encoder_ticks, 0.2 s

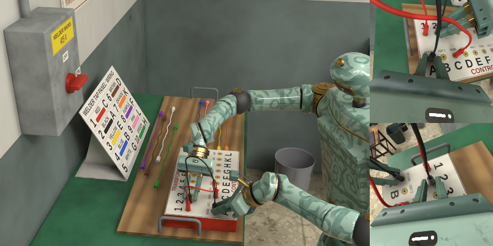R joints 102 20 -85 75 109 -55 2, 680 31 82, 32 64 -70, 90 -44 0, 22. L joints 109 49 -98 116 70 -49 57, 612 107 83, 60 -48 -64, -63 -78 0, 22. Torso joints 182. Base. Camera 950 1194 993, -18 -86 -48, -98 21 1
3207,2273,1081,2897,3285,1423,2072,22,3292,2607,932,3364,2842,1495,2692,22,182,0,0,2048

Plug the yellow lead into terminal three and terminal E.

3209,2304,1084,2935,3278,1427,2081,22,3297,2633,935,3396,2839,1488,2697,29,182,0,0,2048
